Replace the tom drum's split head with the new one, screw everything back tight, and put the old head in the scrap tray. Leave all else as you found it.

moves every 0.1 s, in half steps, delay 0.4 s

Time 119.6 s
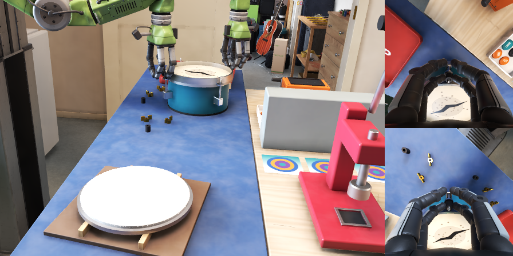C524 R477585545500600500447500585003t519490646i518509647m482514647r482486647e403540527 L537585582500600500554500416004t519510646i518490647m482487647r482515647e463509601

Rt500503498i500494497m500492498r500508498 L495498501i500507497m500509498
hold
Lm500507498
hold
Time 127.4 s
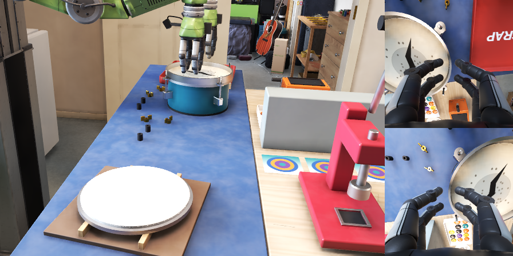C524 R501578537500600500521500598022t519481647i518519647m482519646r482481647e426534527 L512578589499600500525500597022t519519647i518481647m482481647r482519647e439535607

L497498501
hold
hold
R497500501 L497500501
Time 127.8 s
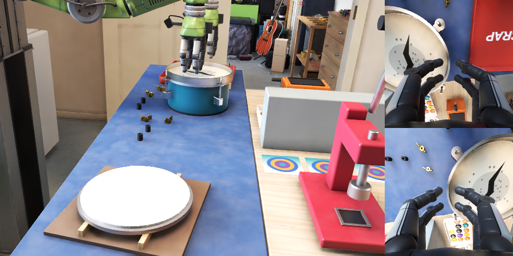C524 R501577538500600500522500598022t519481647i518519647m482519646r482481647e427534528 L513577589500600501523499597022t519519647i518481647m482481647r482519647e440534607

R496506500 L497506501498498499500
R496514500 L497514501
R497524498501500498500 L497522501
R497528498 L497526501
R497526498 L498524499500500500500
R497518501t500503500i500497500m500498500r500503500 L498518499t500497500i500504500m500503500r500497500
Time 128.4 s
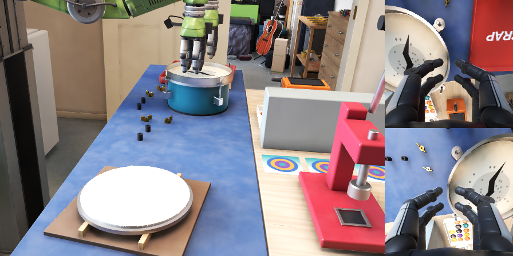C524 R501578537500600500522500598022t519481647i518519647m482519646r482481647e427534528 L513578589500600500522500597022t519519647i518481647m482481647r482519647e440535608

R497510501t500505500i500495500m500495500r500505500 L497510501t500495500i500506500m500506500r500495500
R497506501t500505500i500495500 L497504501t500495500i500506500r500495500
Rt500505500i500495500m500495500r500505500 Lt500495500i500506500m500506500r500495500
Rt500505500i500495500m500495500r500505500 L497500501t500495500i500506500m500506500r500495500
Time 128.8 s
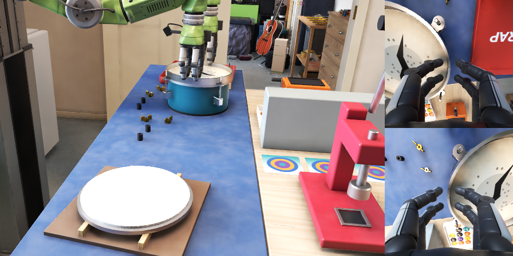C524 R501584537500600500522500598022t519481647i518519647m482519646r482481647e425537527 L513584589500600500522500598022t519519647i518481647m482481647r482519647e439537608

Rt500505500i500495500m500495500r500505500 Lt500495500i500506500m500506500r500495500
Rt500505500i500495500m500495500r500505500 Lt500495500i500506500m500506500r500494500
Rt500505500i500495500m500495500r500505500 Lt500495500i500501500m500501500r500494500
Rt500502500i500499500m500495500r500505500 Lt500500499i500500499m500500499r500494500
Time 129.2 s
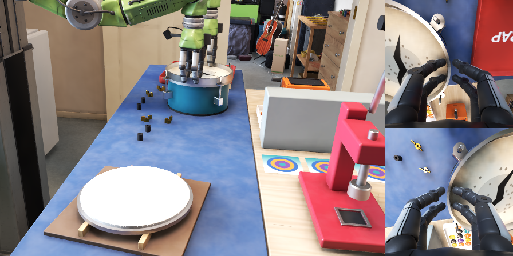C524 R501585537500600500522500598012t519487647i518514647m482515647r482486647e425538527 L513585589500600500522500598010t519513647i518488647m482487647r482514647e439538608

Rt500507497i500490496m500491496r500509496 Lt500487493i500521489m500521489r500482490
Rt500519489i500472484m500473484r500527484 Lt500475485i500538475m500538475r500467477
Rt500530479i500459469m500459469r500540469 Lt500468478i500547462m500547462r500457464
Rt500532477i500456465m500457465r500542465 Lm500545463
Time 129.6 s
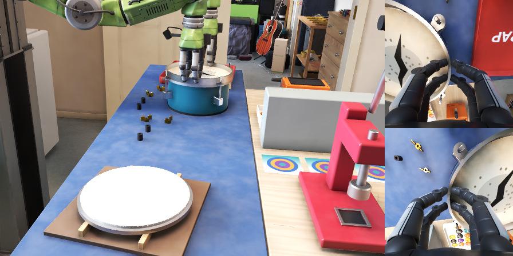C524 R501585537500600500522500598002t519492647i518510647m482510647r482491647e425538527 L513585589500600500522500598002t519509647i518491648m482491648r482509647e439538608

Li500545464
R497498501500502500500 Lm500544464
R497492501r500541467 L497492501
R497482501 L497484501
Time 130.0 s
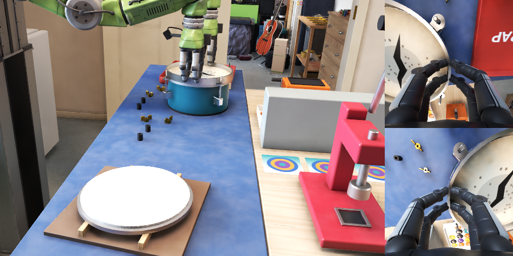C524 R501586537500600500522500598000t519494646i518508646m482508646r482494646e425538527 L513585589500600500522500598000t519507646i518493646m482493646r482507646e439538608

R497472501 L497472501
R497466501 L497466501
R498460499 L497460501
R498454499 L497454501
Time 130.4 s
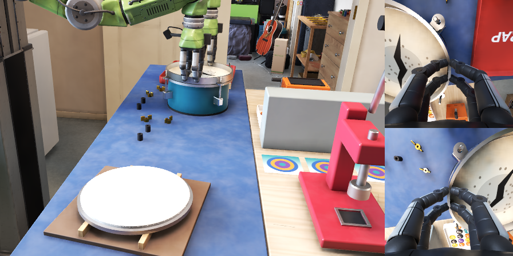C524 R501585537500600500523500597000t519495646i518508646m482508646r482494645e425538527 L513585589500600500522500598000t519506646i518493646m482493646r482506646e439538608

R498454499 L497454501
R497462501 L497462501
R497474501 L497474501
R498486499
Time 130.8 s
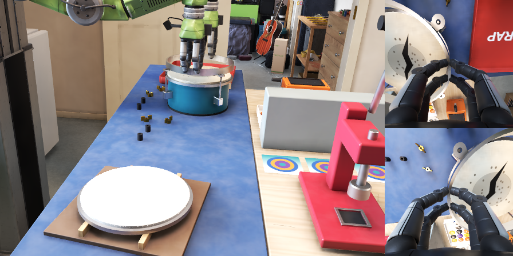C524 R501577537500600500523500597000t519495646i518508646m482508646r482494645e426535528 L513577589500600500522500598000t519506646i518493646m482493646r482506646e440535608

hold
hold
L497496501
R496498500
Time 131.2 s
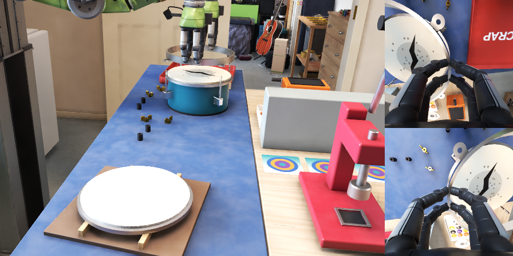C524 R501571537500600500522500597000t519495646i518508646m482508646r482494645e427531528 L513571589500600500522500598000t519506646i518493646m482493646r482506646e441531607

hold
hold
hold
R497498501500500500500 B500498500
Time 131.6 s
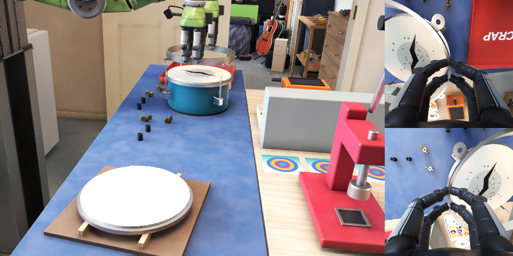C524 R501571537500600500522500597000t519495646i518508646m482508646r482495645e427531528 L513571589500600500522500598000t519506646i518493646m482493646r482506646e441531607

B500491500
B500481500
B499471500
R497498486 B499463500
B499455500
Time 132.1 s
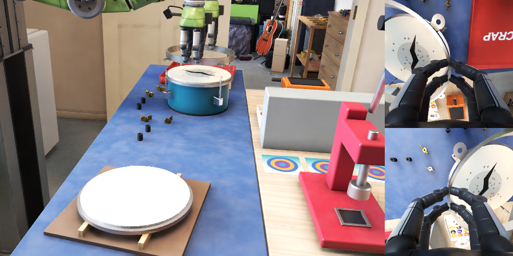C524 R501571537500600500522500597000t519495646i518508646m482508646r482494645e427531527 L513571589500600500522500598000t519506646i518493646m482493646r482506646e441531607

B499448500
Lr500457464 B499443500
B499441500
B499440500
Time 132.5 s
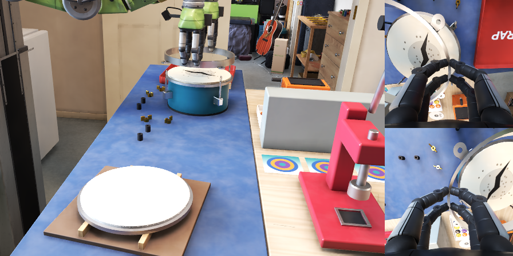C524 R500571526500600500522500597000t519495646i518508646m482508646r482494645e426531516 L512571579500600499522501598000t519506646i518493646m482493646r482506646e440531596

B499439500
B499441499
B498444499
B499449500
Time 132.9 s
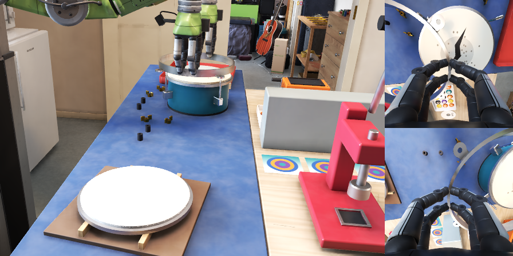C524 R498571502500600500522500597000t519495646i518508646m482508646r482494645e424531492 L510571554500600500522500598000t519506646i518493646m482493646r482506646e438531572

B499455500
B499463500
B499472500
B500482500
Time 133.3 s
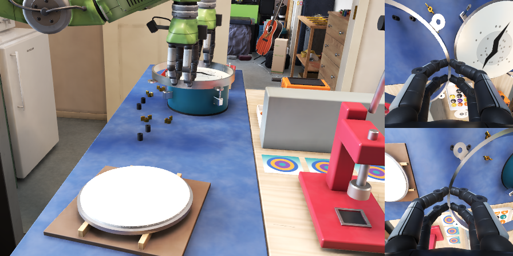C524 R496571476500600500522500597000t519495646i518508646m482508646r482494645e422531467 L508571528500600500522500597000t519506646i518493646m482493646r482506646e436531546

B500492500
hold
hold
hold
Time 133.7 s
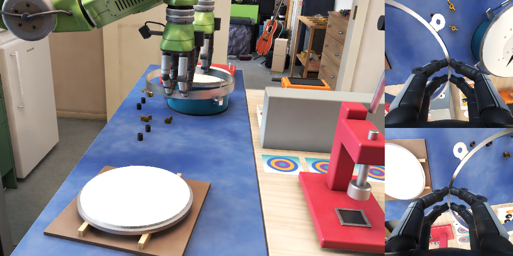C524 R494571459500600501522499597000t519495646i518508646m482508646r482494645e420531450 L506571511500600500522500598000t519506646i518493646m482493646r482506646e434531530

hold
Rt499530478m500457465r500540468
hold
hold
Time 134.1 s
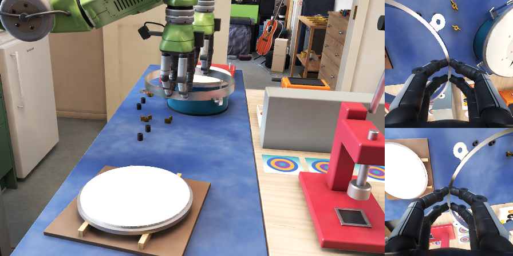C524 R494571458500600500522500597000t519495646i518508646m482508646r482494645e420531448 L506571510500600500522500598000t519506646i518493646m482493646r482506646e434531528

hold
hold
R505502503500496500500 L495502504500494500500
R513508501500490500500 L494510506500490500500
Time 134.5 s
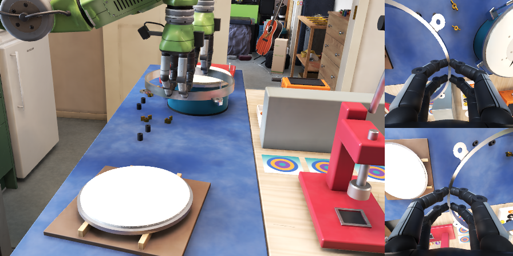C524 R494571457500600500522500597000t519495646i518508646m482508646r482494645e420531448 L506571510500600500522500598000t519506646i518493646m482493646r482506646e434531528

R522520502500484500500 L493522508500484500500
R528534503500480500500 L493534508500480500500
R524554503500484500500 L491552506500482500500m500544465r500457463
R515570502499490497500 L494570506501488498500
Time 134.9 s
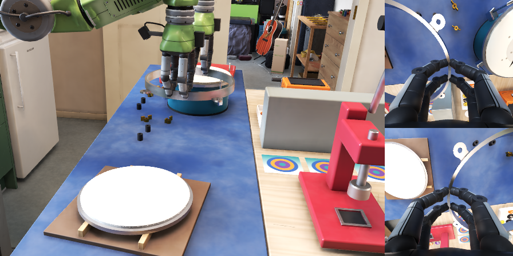C524 R495571458500600500521500598000t518495646i518508646m482508646r482494645e421531448 L506571510500600500521500598000t519506646i518493646m482493646r482506646e434531528

R505582503 L495582504
R499588502501498498500 L495588501
R496590500501500498500 L496588500
R497586501 L497586498
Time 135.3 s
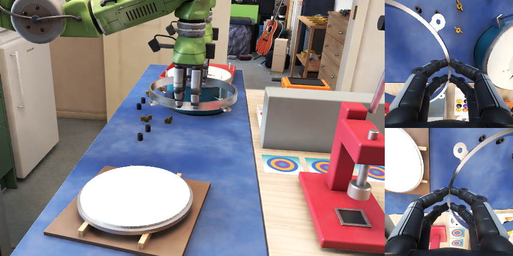C524 R500579458499600500509500600000t518495645i518508646m482508646r482494645e426532449 L505579511500600500508500600000t519506646i518493646m482493646r482506646e432537529

R497570501 L498570499
R497550501 L498550499
R497532501 L496532500
R497522501t500524485i500465476m500465476r500532478 L496520500t499476485i500536475m500536476r500465474
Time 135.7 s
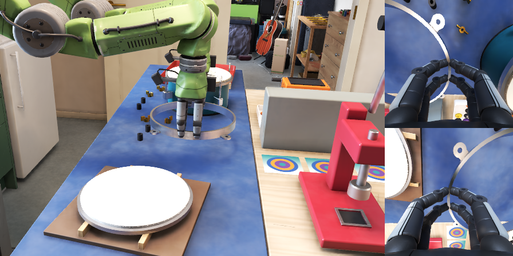C524 R501598458499600500506500600000t518495645i518508646m482508646r482494645e425539449 L505598512500600500506500600000t519506646i518493646m482493646r482506646e430543530

R497512501t500509496i500487494m500487494r500512494 L496512500t500491496i500514494m500514494r500486493
R497504501t500499500i500501500m500500501r500500501 L497506501t500501500i500500501m500499500r500500501
R497500501t500499500i500501500m500501500r500499500 L497502501500500500500t500501500i500499500r500501500
Rt500499500i500501500m500501500 Lt500501499i500499499m500499499r500501499
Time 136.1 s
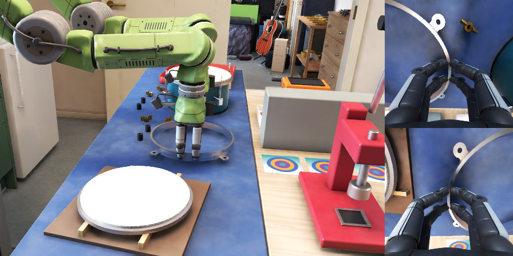C524 R502610458500600500506500600000t518494646i518508646m482508646r482494645e425542449 L505611512500600500506500600000t519506646i518493646m482493646r482507646e429545530

Rt500499499i500502500m500502499r500499499 Lt500501499i500498499m500498499r500501499
Rt500495499i500505499m500505499r500495499 Lt500505500i500494500m500494500r500505500
Rt500489500i500510500m500510500r500489500 Lt500511501i500489500m500489500r500511500
Ri500507501m500508501 Lt500509501i500491500m500491501r500509500
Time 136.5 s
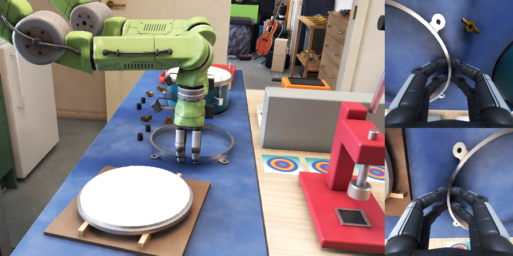C524 R502612458500600500506500600002t519492646i518510646m482510647r482492647e425542449 L505612512500600500506500600002t519509646i518491647m482491647r482509647e429545530

Rt500495501r500494501 Lt500504500i500495500m500495500r500505500
hold
R497498498 L498498499
hold
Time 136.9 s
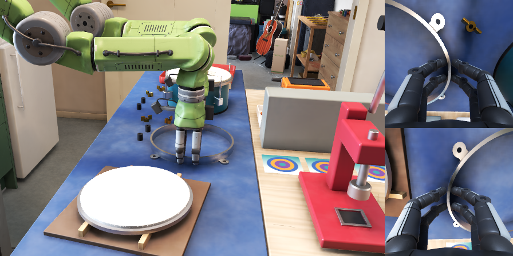C524 R502613459500600500506500600012t519486646i518514646m482514646r482487646e425542449 L505613512500600500506500600013t519515646i518486647m482486646r482514647e429546530

hold
hold
R497488501 L496488500
R497474501 L496478500
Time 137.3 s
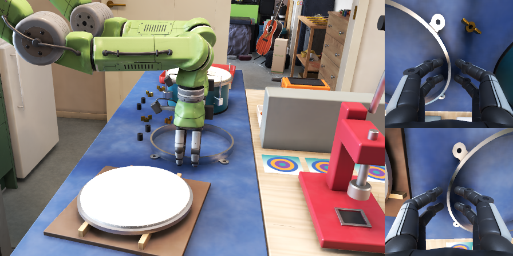C524 R501612458500600500506500600022t519481647i518519647m482519647r482481646e425542449 L505612512500600500506500600022t519519646i518481646m482481646r482519646e429546530

R497452501500504500500 L497462501500498500500
R497432501500508500500 L498444499500494500500
R499414502500514500500 L498426499500492500500
R499402502499518502500 L498414499500488500500
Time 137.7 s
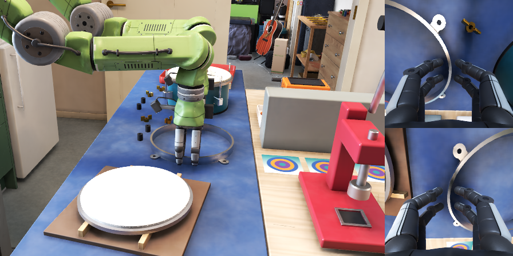C524 R501611458500600500506500600022t519481647i518519647m482519647r482481646e424542449 L505611512500600500506500600022t519519646i518481646m482481646r482519646e429546530

R495396501499526502500 L498408499500486500500
R491400499499538502500 L498410499501482503500
R485420493499564502500 L499416502501460503500
R477444488499588502500 L499428506499434502500
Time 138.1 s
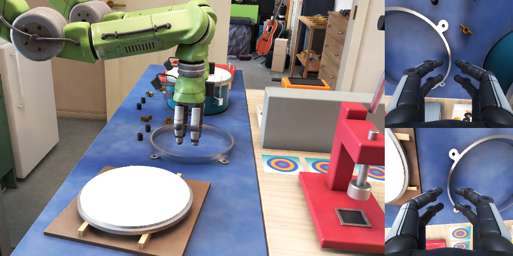C524 R501595459501600501514499599022t519481647i518519647m482519647r482481646e424540449 L505598511501600500501500600022t519519646i518481646m482481646r482519646e429544530

R473466483501598503500 L499450509499418502500
R475482480502600501500e488494493 L503470511501412503500
R477492477500600500500 L506482513502412501500
R475498475499598502500 L505488515500414500500
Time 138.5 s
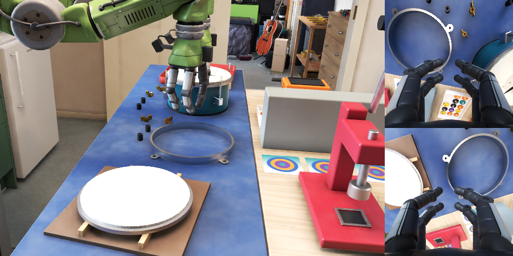C524 R499577458501600500550500587022t519481647i518519647m482519647r482481646e425535449 L505580512501600500477501597022t519519646i518481646m482481646r482519646e431539529

R478500475501590503500 L503494514500424500500
R483498478500576500500 L504494512500438500500
R487498483500554500500 L504496509500456500500
R490498489500532500500 L500498507500472500500
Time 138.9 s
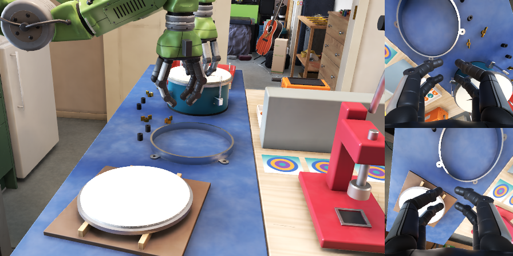C524 R494573453501600500595499530022t519481647i518519647m482519647r482481646e421535447 L506574514500600500423500563022t519519646i518481646m482481646r482519646e434537530

R493498496500514500500
hold
L497498501500500500500
hold
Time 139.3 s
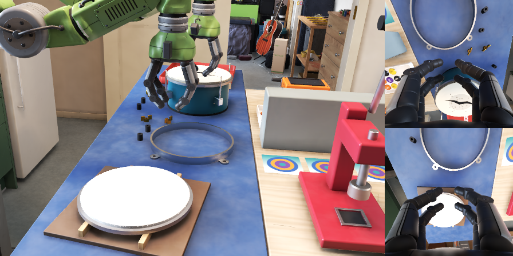C524 R491573449500600500598500480022t519481647i518519647m482519647r482481646e419538445 L507573516500600500404500526022t519519646i518481646m482481646r482519646e435537530

hold
B500505500
B500514500
B501524500
B501533501
B501542501
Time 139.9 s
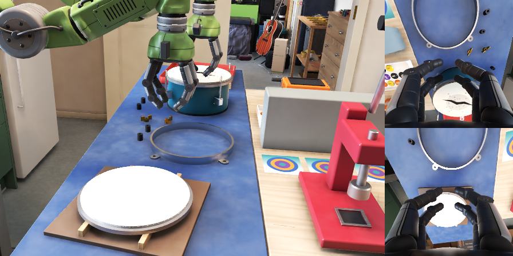C524 R491573449500600500597500477022t519481647i518519647m482519647r482481646e418538445 L507573517500600500403500523022t519519646i518481646m482481646r482519646e436537531

R499498509 B501549501
B502554501
B502558501
B502561501
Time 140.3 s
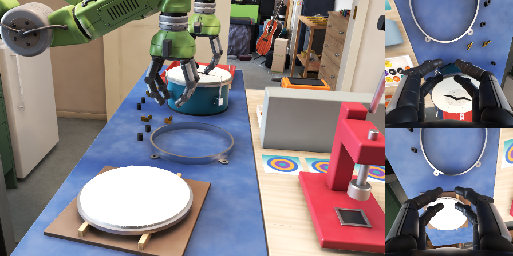C524 R491573457500600501597500477022t519481647i518519647m482519647r482481646e419538454 L508573525500600500403500523022t519519646i518481646m482481646r482519646e437537540

B502561501
B501560501
B501558501
B501553501
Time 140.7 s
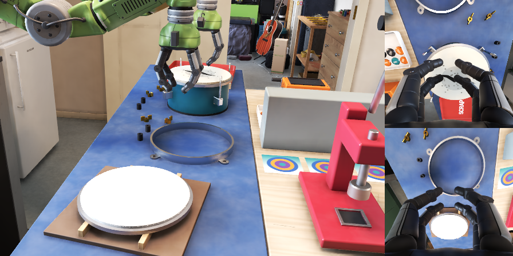C524 R494573481500600500597500478022t519481647i518519647m482519647r482481646e422538477 L510573549500600500403500523022t519519646i518481646m482481646r482519646e439537563

B502547501
B501540501
B501531501
B501522501
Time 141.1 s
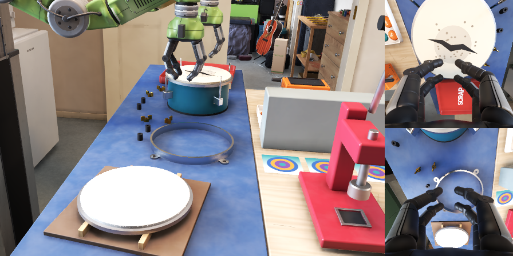C524 R496573508500600500597500478022t519481647i518519647m482519647r482481646e424538503 L512573576500600500403500523022t519519646i518481646m482481646r482519646e441537589

B501512500
hold
hold
hold
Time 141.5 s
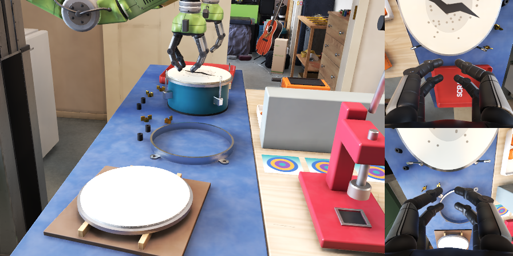C524 R498573527500600500598500478022t519481647i518519647m482519647r482481646e426538521 L514574595500600499403500522022t519519646i518481646m482481646r482519646e442537607

hold
hold
hold
R500510507t500499500i500501500m500501500r500499500 L500510507t500501500i500499500m500499500r500501500
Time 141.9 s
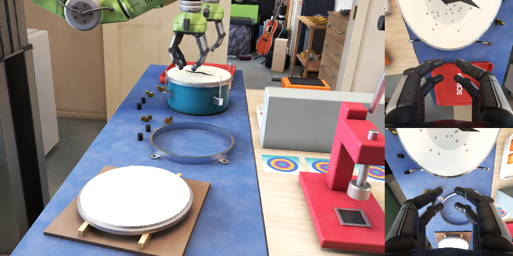C524 R498573529500600500598500478022t519481647i518519647m482519647r482481646e426538524 L514573597500600500403500522022t519519646i518481646m482481646r482519646e442537610

R502522508500502500500e501504503 L502522508
R500528504 L501528505
R499526502 L499526502
R497514501500500500500 L497516498
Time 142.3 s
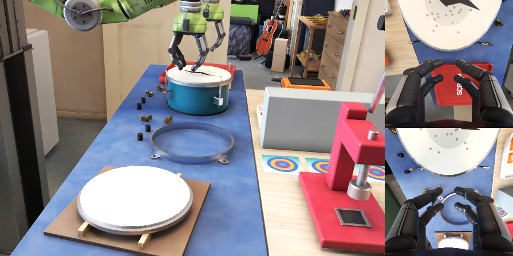C524 R498573529500600500598500478022t519481647i518519647m482519647r482481646e426538524 L514573597500600500403500522022t519519646i518481646m482481646r482519646e442537610

L496504500
hold
hold
hold
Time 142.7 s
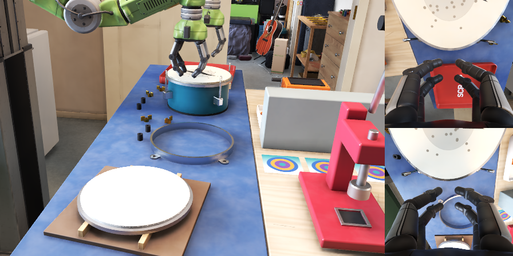C524 R499579530500600500597500477023t519480647i518519647m482520647r482480647e426540525 L515579598500600500403500522024t519520646i518480647m482480646r482520646e442540611

R498500499
hold
hold
R498508499 L498508499
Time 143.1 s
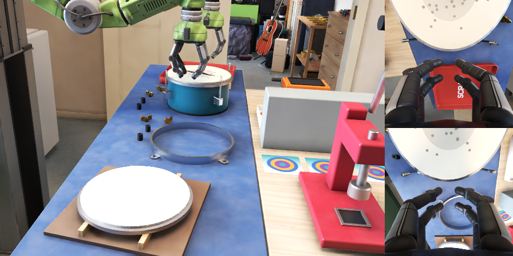C524 R499580530500600500597500477023t519480647i518519647m482520647r482480647e425541525 L515580598500600500403500522024t519520646i518480647m482480646r482520646e442540611

R497520498 L498520496
R498532496 L498532496
R499538497 L499536497
R499532497 L498532499
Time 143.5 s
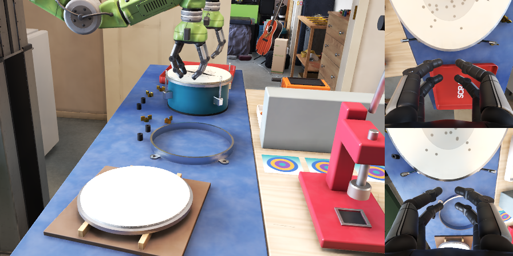C524 R499580530500600500597500477023t519480647i518519647m482520647r482480647e425541525 L515580598500600500403500522024t519520646i518480647m482480646r482520646e442540611

R497524501 L497524498
R498512503 L495514497
R499502509 L494502494
R499498509 L495498492
